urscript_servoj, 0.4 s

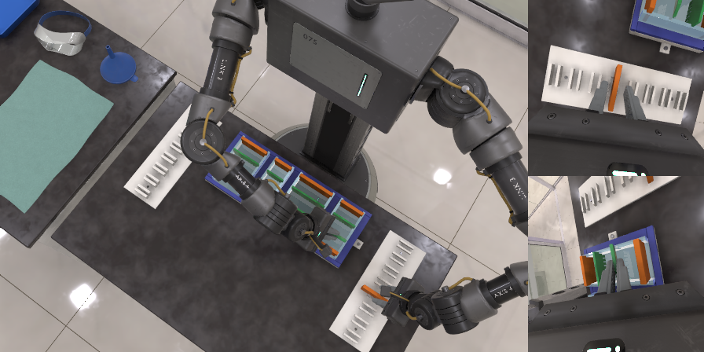R joints 71 -11 -109 75 -42 12 -89, 343 199 63, -38 49 -79, 91 3 -42, 5. L joints 79 67 -115 101 -43 11 -148, 410 392 60, 0 -43 -90, -100 0 0, 30. Torso joints 870. Base. Camera 712 204 1454, -27 -18 -95, -57 82 1
servoj([1.2465, -0.1945, -1.9032, 1.3142, -0.7348, 0.2052, -1.5489]) # right
rq_move(244) # right
servoj([1.3779, 1.1756, -2.0095, 1.7695, -0.7425, 0.1958, -2.5848]) # left
rq_move(186) # left
set_torso([0.870])
set_base([0.000, 0.000, 0.0000])

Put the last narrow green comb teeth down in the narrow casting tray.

servoj([1.2482, -0.2023, -1.9134, 1.3059, -0.7473, 0.2023, -1.5432]) # right
rq_move(255) # right
servoj([1.3408, 1.1563, -2.0133, 1.7388, -0.7091, 0.1932, -2.5989]) # left
set_base([0.000, 0.000, -0.0003])
